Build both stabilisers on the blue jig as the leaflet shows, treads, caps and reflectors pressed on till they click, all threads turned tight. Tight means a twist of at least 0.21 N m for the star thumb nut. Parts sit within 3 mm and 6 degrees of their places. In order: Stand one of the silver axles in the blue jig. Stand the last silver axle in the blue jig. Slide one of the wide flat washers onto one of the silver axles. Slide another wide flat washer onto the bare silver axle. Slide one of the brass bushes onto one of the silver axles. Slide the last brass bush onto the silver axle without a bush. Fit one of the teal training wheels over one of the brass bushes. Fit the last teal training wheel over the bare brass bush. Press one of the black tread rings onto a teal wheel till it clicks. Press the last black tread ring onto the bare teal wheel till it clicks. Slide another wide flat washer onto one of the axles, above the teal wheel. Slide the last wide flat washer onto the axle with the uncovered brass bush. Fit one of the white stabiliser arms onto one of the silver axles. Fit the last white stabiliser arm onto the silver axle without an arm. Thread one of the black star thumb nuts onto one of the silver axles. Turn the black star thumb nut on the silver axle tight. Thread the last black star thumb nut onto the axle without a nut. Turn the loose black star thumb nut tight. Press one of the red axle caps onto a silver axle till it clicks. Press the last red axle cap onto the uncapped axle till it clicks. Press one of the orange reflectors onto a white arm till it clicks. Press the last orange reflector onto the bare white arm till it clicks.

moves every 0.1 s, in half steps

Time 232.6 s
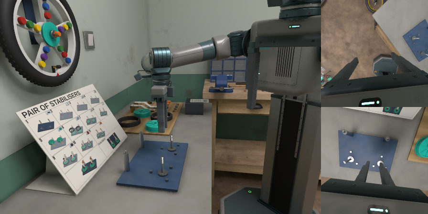C517 R500585444499600499523501597038e493529525 L562541351500600500429500570128e641489323

R513504665e506496657
R513506665
R513506665
R512506662
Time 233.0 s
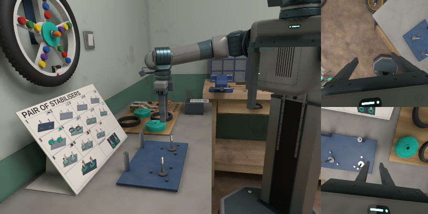C517 R502586468499600499523501597038e495528552 L562541351500600500429500570128e641489323

R514506664
R515506662
R515506662
R517506661
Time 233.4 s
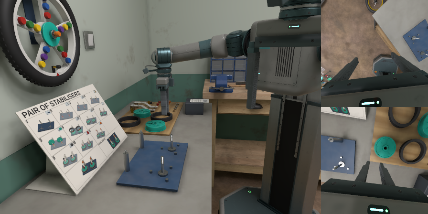C517 R504587499499600499523501597038e506525581 L562541351500600500429500570128e640490323

R517506661
R518504659
R521504659
R524502659
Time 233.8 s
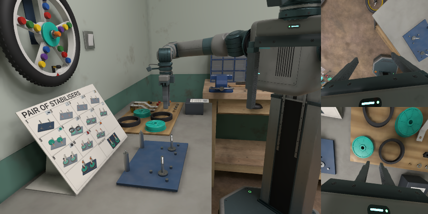C517 R506588523500600499523501597038e524518606 L561541351500600500429500570128e640490323

R526502659
R531500657
R535500655e647430582
R540500655e651434569
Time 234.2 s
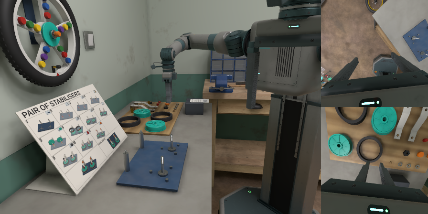C517 R512589553500600500523500597038e549505625 L562541351500600500429500570128e640490323

R546502652e651436556
R548510646e641440541
R549522636e626448528
R538536607
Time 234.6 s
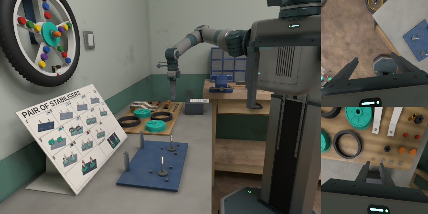C517 R520591578500600499523501597038e575495633 L562541351500600500429500570128e640489323

R528546574
R515542537
R507534517
R503518506
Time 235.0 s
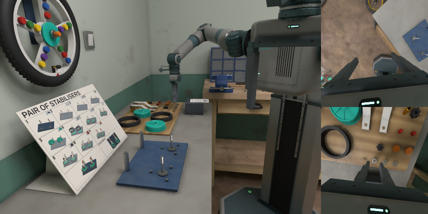C517 R522599585500600500523500597038e580493634 L561541351500600500429500570128e640490323

hold
hold
hold
hold
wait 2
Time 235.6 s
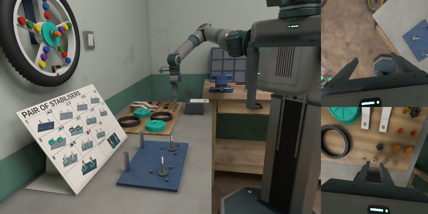C517 R522599585500600500523500597038e580493634 L561541351500600500429500570128e640490323

R503498497
hold
R503498497
hold
hold
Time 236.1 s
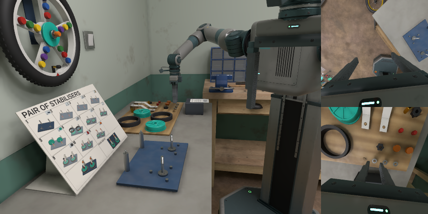C517 R522599584500600500523500597038e580493634 L561541351500600500429500570128e640490323

hold
R501512499
R500528500
R500544500
R500548500
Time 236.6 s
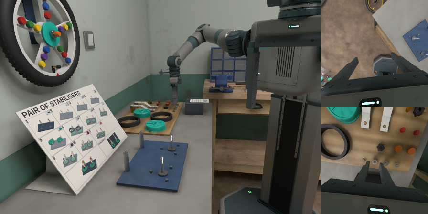C517 R522603584500600500523500597038e577494633 L561541351500600500429500570128e640490323

R500542500
R501532499e484518499
Re492512500
R503506500
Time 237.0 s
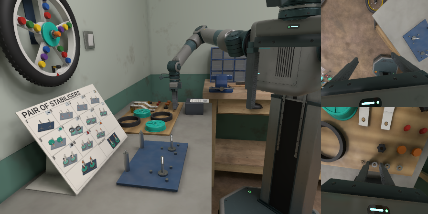C517 R522610584500600500523500597038e574496633 L561541351500600500429500570128e640490323

hold
hold
hold
R500498500500500500480
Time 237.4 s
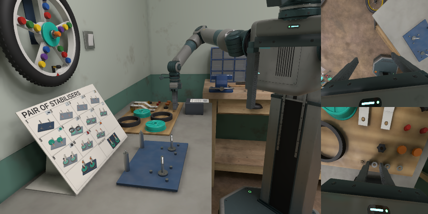C517 R522610584500600500523500597037e574496633 L561541351500600500429500570128e640490323

hold
hold
hold
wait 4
R503474500
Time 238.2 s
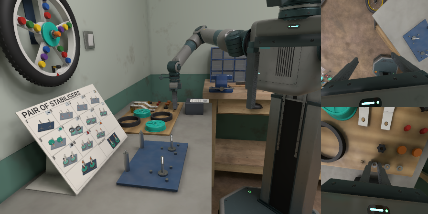C517 R522610584500600500523500597023e574496633 L561541351500600500429500570128e640490323

R503446497
R498408485
R493386464e517490502
R479394425e476512497
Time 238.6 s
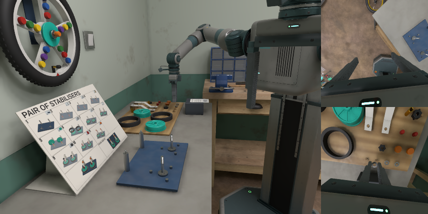C517 R521595581500600500523500597023e578493634 L562541351500600500429500570128e640489323

R468420390
R458456362
R456478349
R460490342
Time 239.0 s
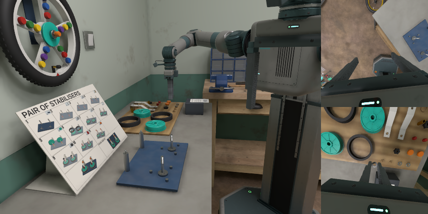C517 R514587561500600500523500597023e561500629 L561541351500600500429500570128e640490323

R466492340
R476492338
R482492338
R489494336e352564374
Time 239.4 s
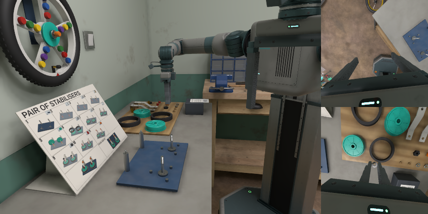C517 R509586531500600500523500597023e534514615 L561541351500600499429500570128e640490323

R492492336e363558365
R496492337e374548353
R499490337
R502490337
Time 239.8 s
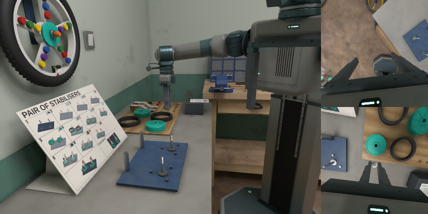C517 R507585503501600500523500597023e511523591 L561541351500600500429500570128e640490323

R503490338
R506492338
R506492338
R506494338
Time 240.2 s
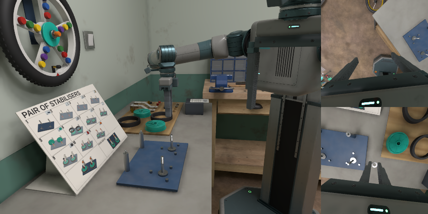C517 R508584475501600501523499597023e498528561 L561541351500600500429500570128e640490323

R506498341e468510333
R506514357
R504530379
R505542420
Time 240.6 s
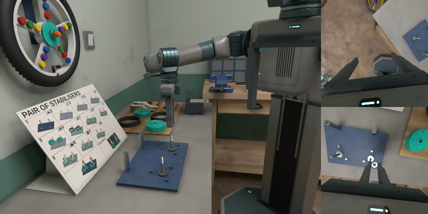C517 R508587450501600501523499597023e493530535 L562541350500600500429500570128e640490323

R502544459
R501530487
R500514500
hold
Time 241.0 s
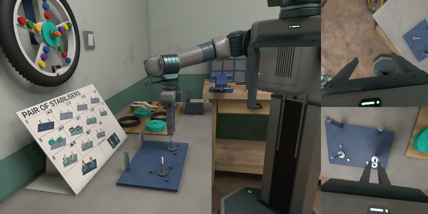C517 R508592447500600500523500597023e494534530 L562541351500600500429500570128e641490323

hold
hold
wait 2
R502500504
R500500506
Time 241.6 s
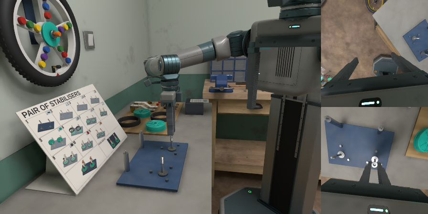C517 R508592447500600500523500597023e494534530 L562541351500600500429500570128e641490323

hold
hold
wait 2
R501502501
R501508501
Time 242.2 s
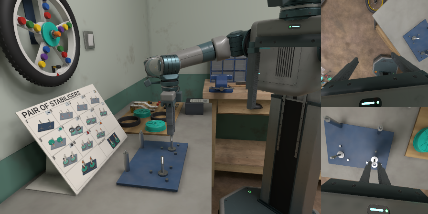C517 R508592448500600500523500597023e494534531 L562541351500600500429500570128e640490323

R501512501
R501512501
R501512501
R501512501
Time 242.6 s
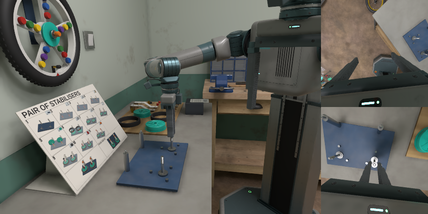C517 R508594448500600500523500597023e494536531 L562541351500600500429500570128e640490323

R501512501
R501512501
R500512503
R500512503
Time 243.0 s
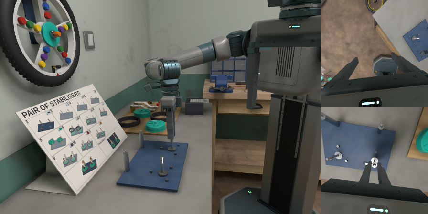C517 R508596448500600500523500597023e495537531 L562541351500600500429500570128e640490323

R500512503
R501512501
R501512501
R501512501
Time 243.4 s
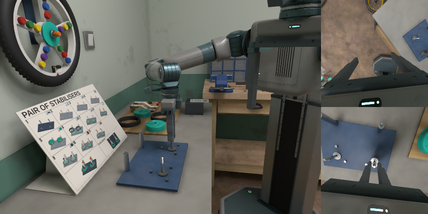C517 R508599448500600500523500597023e495538531 L562541351500600500429500570128e640490323

R501510501
R501510501
R501512501
R500516503
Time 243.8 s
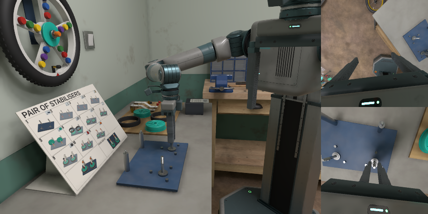C517 R508600448500600500523500597023e495539531 L562541351500600500429500570128e640489323

R500518503
R501512501
R503510503
R501510501
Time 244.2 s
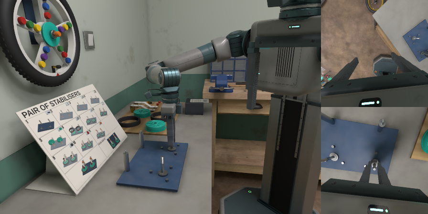C517 R508604448500600500523500597023e496541532 L562541351500600500429500570128e640490323

R501512501
R500512503
R501512501
R501512501
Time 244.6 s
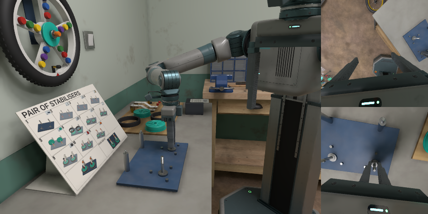C517 R508606448500600500523500597023e496542532 L562541351500600500429500570128e640490323

R501512501
R501512501
R501512501
R501512501
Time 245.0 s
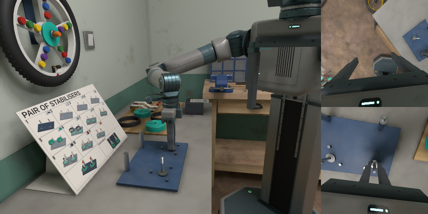C517 R508608448500600500523500597023e497543532 L562541351500600500429500570128e640490323

hold
hold
hold
R500500503
R500498503
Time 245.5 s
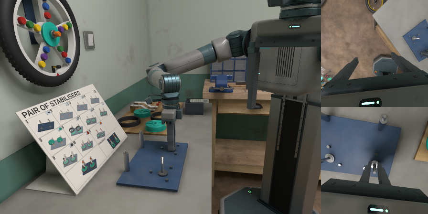C517 R508609448500600500523500597023e497544532 L562541351500600500429500570128e640490323

hold
R501498501500502500510
hold
hold
hold
